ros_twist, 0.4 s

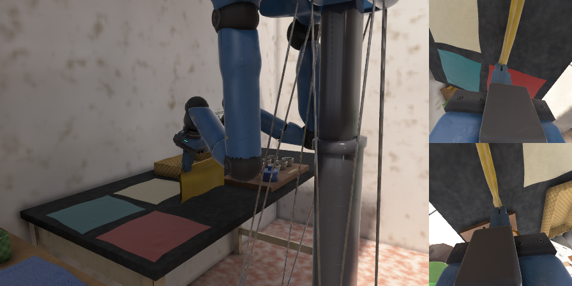R 372 -107 950, 27 -1 -96, 96 -4 27, 2. L 379 91 951, 28 -1 -96, -96 4 -28, 2. Base. Camera -398 956 1255, 59 -79 -18, -80 -60 -3

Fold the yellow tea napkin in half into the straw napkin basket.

right_twist: {linear: {x: 0.107, y: 0.002, z: 0.045}, angular: {x: 0.00, y: -0.13, z: 0.04}}
right_gripper: {position: 0.000}
left_twist: {linear: {x: 0.106, y: 0.003, z: 0.048}, angular: {x: 0.00, y: -0.14, z: 0.03}}
left_gripper: {position: 0.001}
cmd_vel: {linear: {x: 0.000, y: 0.000}, angular: {z: 0.000}}
